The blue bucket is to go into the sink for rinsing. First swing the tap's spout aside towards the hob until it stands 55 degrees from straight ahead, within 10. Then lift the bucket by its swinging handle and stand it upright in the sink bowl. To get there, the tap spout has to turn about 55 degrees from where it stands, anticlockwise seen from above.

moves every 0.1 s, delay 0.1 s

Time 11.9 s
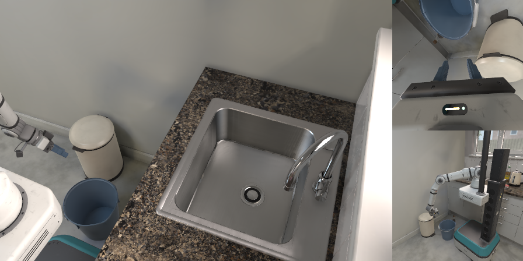C550 R357813481563578502444544570045e335682448

R500515500e500515501
R500517500e500517501
R500520500e500521500
R500519500e500519500
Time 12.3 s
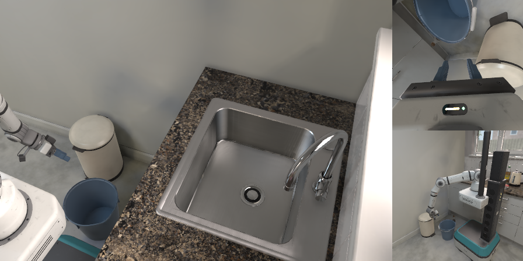C550 R357821481563578502444544570045e335690448

R500519500e500519500
R500519500e500519500
R500518500e500518500
R500519500e500519500
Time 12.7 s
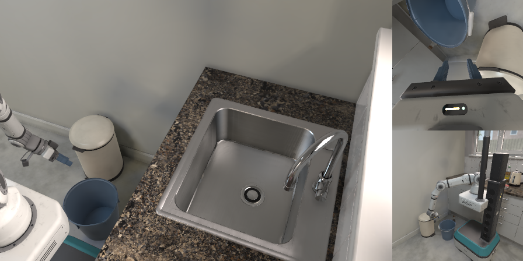C550 R357829481563578502444544570045e335698448

R500520500e500520500
R500519500e500520500
R500517500e500517500
R500518500e500518500
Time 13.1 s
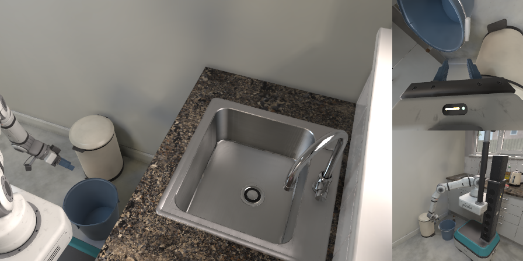C550 R357837481563578502444544570045e335704448

R500518500e500518500
R500517500e500517500
R500518500e500518500
R500517500e500517501
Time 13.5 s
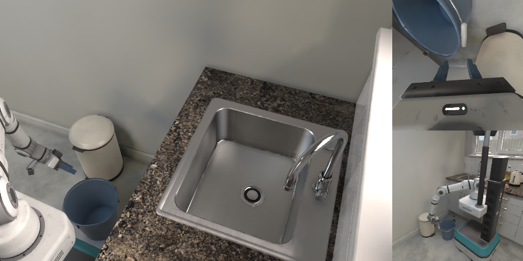C550 R357846481563578502444544570045e335714448

R500513500e499513501
R500507500e499507501
R500503500
hold
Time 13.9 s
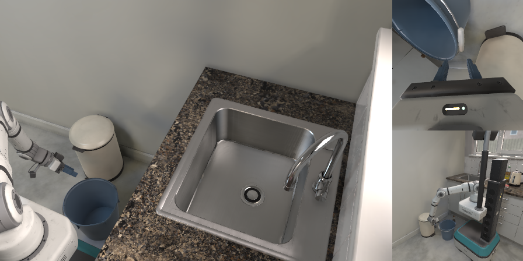C550 R357849482563578502443544570045e335717448

hold
R502509499500500498500
R504519497500499497500
R507527495500498496500
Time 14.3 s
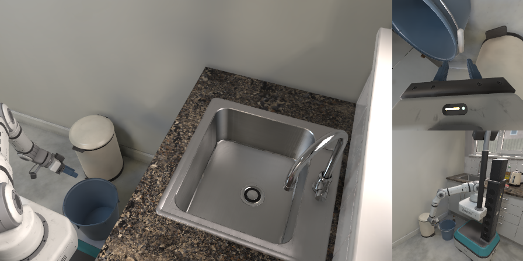C550 R357852481564577502444545570045e335719448

R508530494501498496500
R508529492501498497500
R508525492501499498500
R507522492501499499500
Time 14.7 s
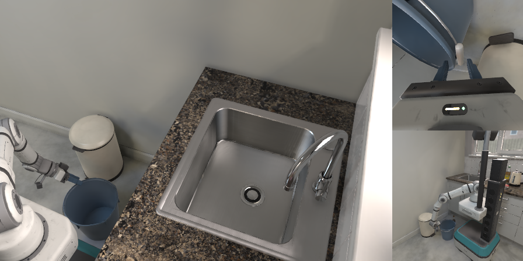C550 R361865478568573504445547569045e337736443

R507521491501499499500
R506517493
R505512495
R504502495
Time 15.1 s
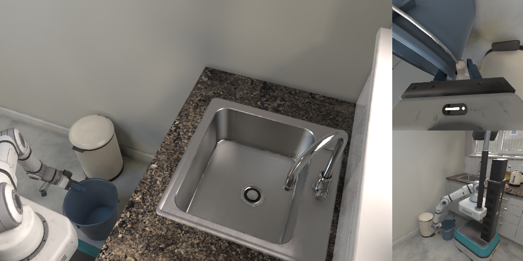C550 R364873475569573505445547569045e338744441

R504492494500500500460
R504478495500500500460
R504468495500500500460
R504463494500500500467
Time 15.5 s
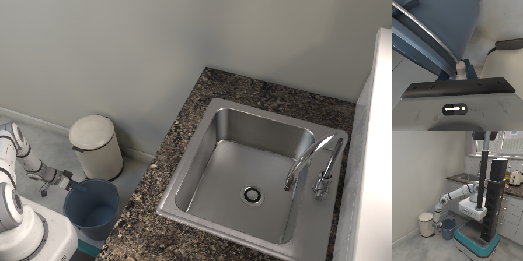C550 R365867473568573506444547569030e337738443

R506465492
R505477495
R501490498
hold
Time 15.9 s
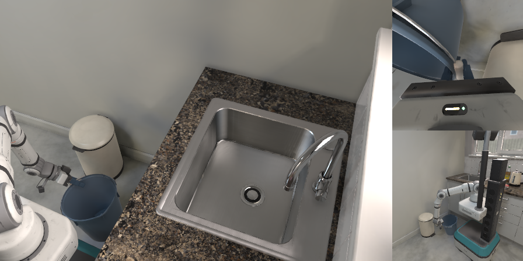C550 R367855471568573506444546569022e336722448

hold
R500499500498500498500
hold
hold
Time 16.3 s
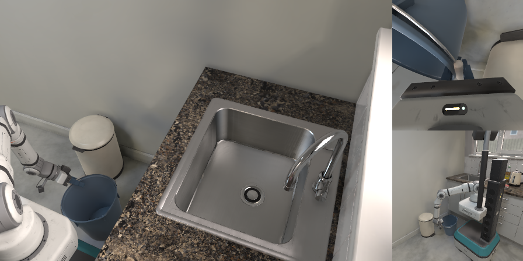C550 R367855471568573506444547569022e336722448

hold
R498507501501500501500
R496516503502500504500
R495522504503500506500
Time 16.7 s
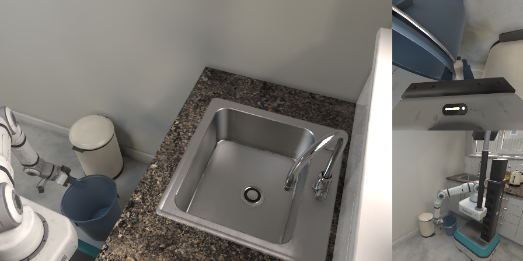C550 R366858471567574507444545570021e336723448

R495524504504500507500
R496522503503500505500
R498518502501499503500
R499512501
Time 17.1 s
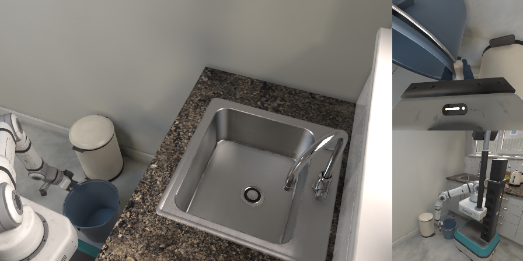C550 R365868473560580511440535572022e338730447

R500508500500500500500
R500504499
hold
R502504497499500499500
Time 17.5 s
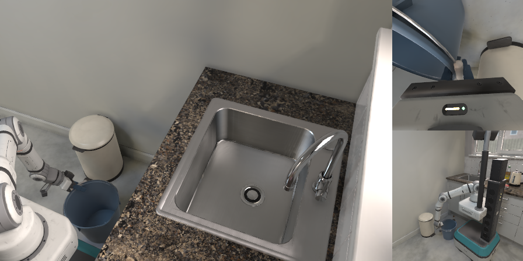C550 R364870474558580512439534572021e339733446

R502504497
hold
R500499500499500499500
hold
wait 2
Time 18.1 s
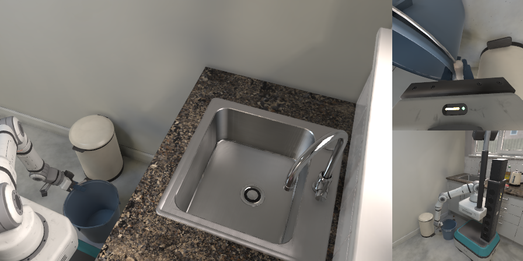C550 R364870474559580512439534572021e339733446

R500499500
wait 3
R500499499499500499524
R500500500500500500500
hold
hold
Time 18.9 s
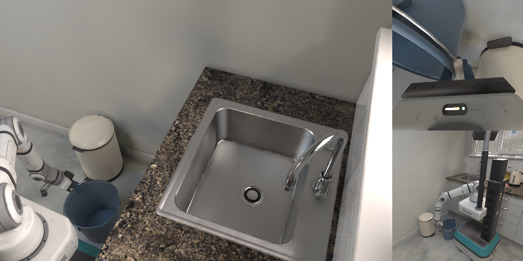C550 R364870474558580512439534572033e339733446

hold
hold
hold
hold
R505504497499500497500
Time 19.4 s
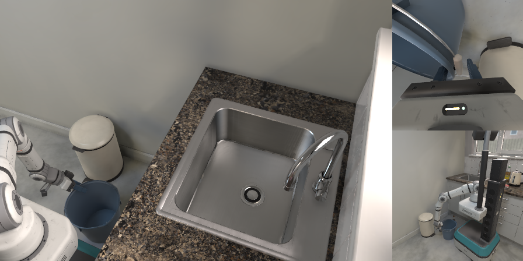C550 R364870474559580512439534572045e339733446

R510508495497499494500
R512508494495499491500
R511505496495499491500
R508499496
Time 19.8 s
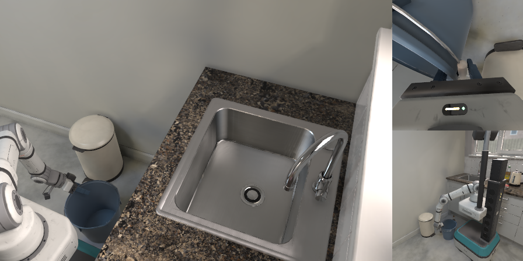C550 R368873472567574508443545569045e340741443

R506492496499500498496
R505478495
R505468494500500500460
R506462493501500500460
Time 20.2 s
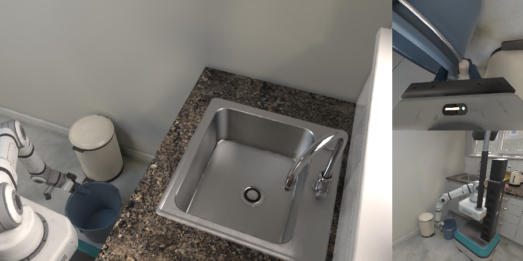C550 R370867470568573507443547568038e340736445

R507466491501500500466
R507475492504500503500
R505484495507501506500
R502490496505501505500
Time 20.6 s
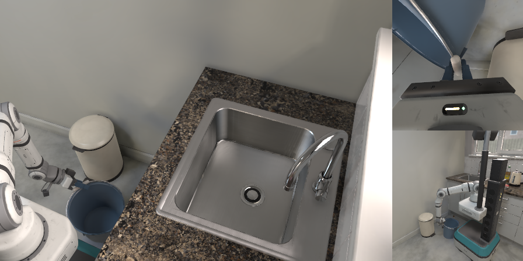C550 R373855467565575511441540570017e339720450

R500495498501500501500
hold
hold
R497505504496500496500
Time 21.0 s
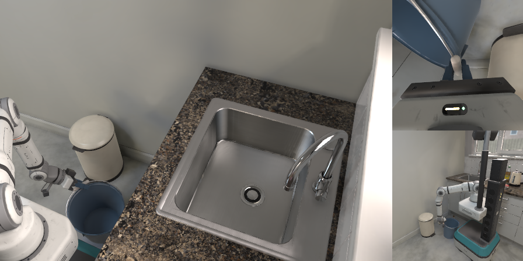C550 R373853467563576514440536572017e340716451

R494513508492500493500
R492518511491500492500
R492519511493499493500
R494516508495499495500
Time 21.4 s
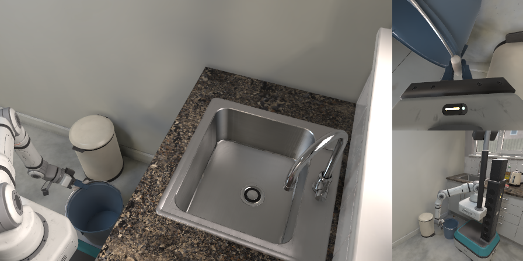C550 R371860471571570505445550567017e338729447

R497511504496499497500
R498505502
hold
hold
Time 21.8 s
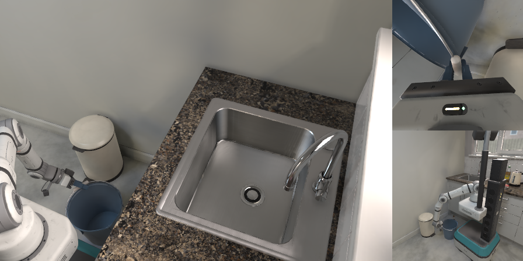C550 R370863471573568502447555564017e338734445

hold
R500499500500500500500
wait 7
R500500500500500500510
R500500500500500500504
hold
hold
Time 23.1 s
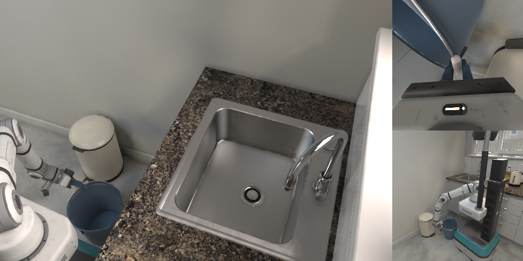C550 R370863472573568503447555564027e338734445

hold
hold
hold
hold
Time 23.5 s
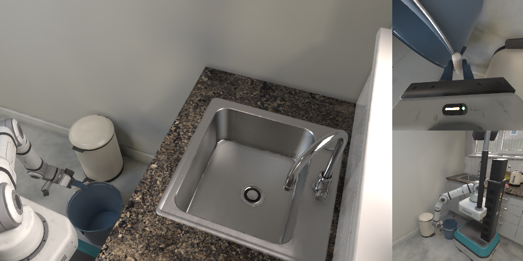C550 R370863472573568503447555564021e338734445

R500500500502500501500
R499501501508500506500
R499502503513500510500
R498501503514500512500
